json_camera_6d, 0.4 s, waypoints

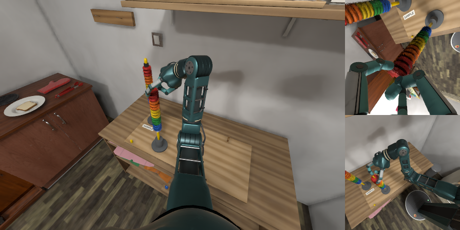R -71 -99 571, -61 46 64, 10 85 -51, 47, tips 0 -30 141, -19 -11 99, -39 22 153. Base. Head 23 45. Camera 772, 0 -71 -70
{"arm": {"position": [-0.071, -0.099, 0.571], "rotation": [0.784, 0.250, 0.569, 0.098, 0.854, -0.511], "gripper": 0.047, "thumb": [0.000, -0.030, 0.141], "index": [-0.019, -0.011, 0.099], "middle": [-0.039, 0.022, 0.153]}, "base": [0.000, 0.000, 0.000], "head": [0.408, 0.780]}

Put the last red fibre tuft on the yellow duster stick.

{"arm": {"position": [-0.071, -0.099, 0.571], "rotation": [0.784, 0.251, 0.568, 0.097, 0.854, -0.512], "gripper": 0.068, "thumb": [0.000, -0.049, 0.147], "index": [-0.018, -0.011, 0.099], "middle": [-0.050, 0.029, 0.153]}, "base": [0.000, 0.000, 0.000], "head": [0.408, 0.780]}
